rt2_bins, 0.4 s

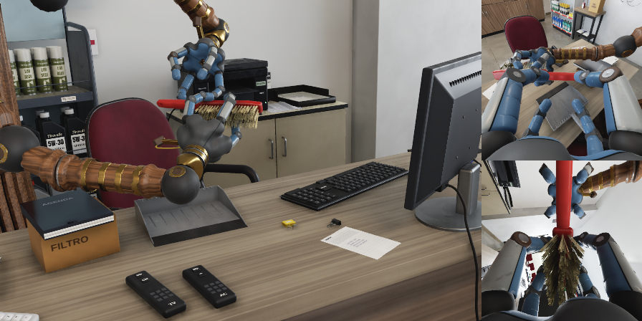R 741 19 299, -3 91 41, 73 -26 63, 47, tips 0 -32 178, 34 3 178, 2 34 177, -31 -2 177. L 633 94 345, 9 -89 -45, -67 -39 63, 73, tips 0 47 179, 47 0 179, 0 -46 179, -47 0 179. Camera 1227 -1136 523, -34 90 -28, 94 34 -5

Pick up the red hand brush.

0 129 129 128 128 128 128 215 128 128 128 128 128 128 128 128 128 128 128 128 128 127 128 128 128 128 159 128 128 128 128 128 128 128 128 128 128 128 128
